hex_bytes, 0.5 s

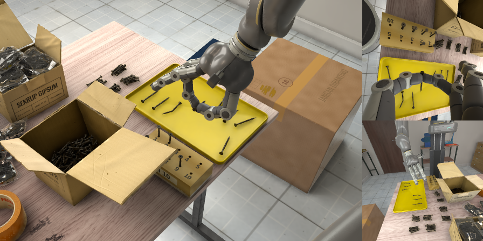R 58 640 664, -45 89 -1, -75 -37 54, 0, tips 0 -12 158, 30 97 176, 0 8 160, -30 95 176. Camera 1487, 3 72 70, 100 -4 0

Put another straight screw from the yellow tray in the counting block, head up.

97D81275E637AF4AE5FFF800800800800800800800800800800800800
